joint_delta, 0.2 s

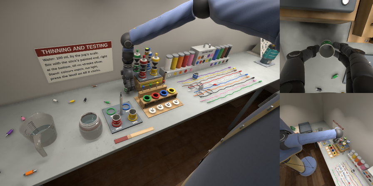R joints 93 23 -123 79 -59 7 -24, 873 -166 52, 1 0 -100, -99 14 -1, 38, tips 0 -31 178, 15 29 179, -15 31 179. Torso joints 832. Base. Camera 154 286 695, 60 -49 -63, -58 -81 7

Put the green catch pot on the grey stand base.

R500500500500500500500484t500510496i500493497m500493497 B500500500
